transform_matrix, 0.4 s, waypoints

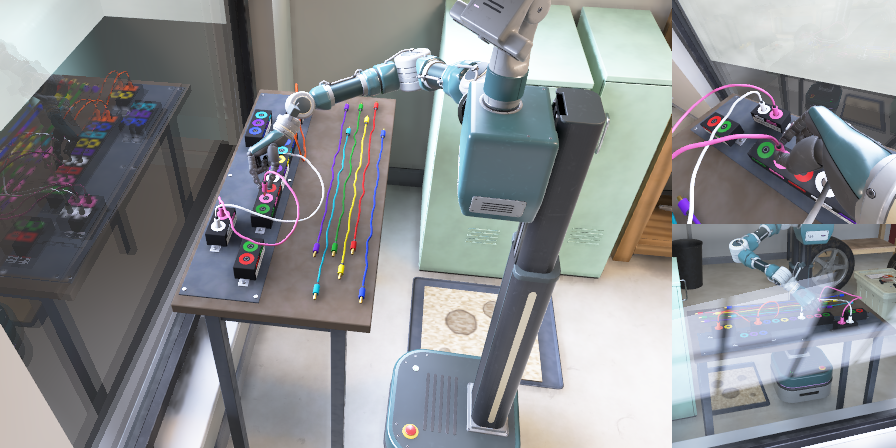R 577 -133 91, -17 63 -75, 97 26 -1, 1, tips 14 35 125, 16 59 126, 7 45 63, -10 43 56, -22 42 51. Base. Camera 196 1061 1120, 12 -72 -69, -99 -16 0
matrix: -0.188 0.966 -0.175 0.577 0.730 0.257 0.634 -0.133 0.657 -0.008 -0.754 0.091; gripper: 0.001; thumb: 0.014 0.035 0.125; index: 0.016 0.059 0.126; middle: 0.007 0.045 0.063; ring: -0.010 0.043 0.056; little: -0.022 0.042 0.051
base: 0.000 0.000 0.000

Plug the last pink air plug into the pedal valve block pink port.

matrix: -0.143 0.964 -0.225 0.576 0.711 0.258 0.654 -0.134 0.688 -0.067 -0.722 0.083; gripper: 0.000; thumb: 0.017 0.049 0.120; index: 0.018 0.045 0.120; little: -0.021 0.042 0.051
